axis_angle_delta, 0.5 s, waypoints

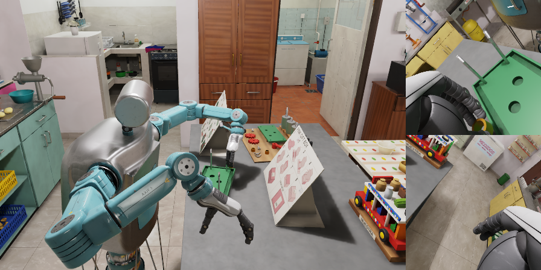R 493 -330 282, 0 0 -100, 100 0 0, 96, tips 15 -12 123, 21 106 124, 4 106 125. L 419 347 113, -2 -1 -100, 0 100 -1, 16, tips 16 -30 124, 24 -60 126, 7 -62 125. Base. Camera 582 -984 854, -20 89 -41, 98 22 -1

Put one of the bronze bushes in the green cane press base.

right position: 0.0 0.0 0.0; thumb: 0.0 0.0 0.0; index: 0.0 0.0 0.0; middle: 0.0 0.0 0.0
left position: -8.6 -7.7 -2.0; rotation: 0.00 0.03 -1.00 28.7; gripper: 0.2; thumb: 0.1 -1.2 -0.3; index: -0.2 0.6 -0.2; middle: 0.0 0.5 -0.2
base: 0.0 0.0 0.0
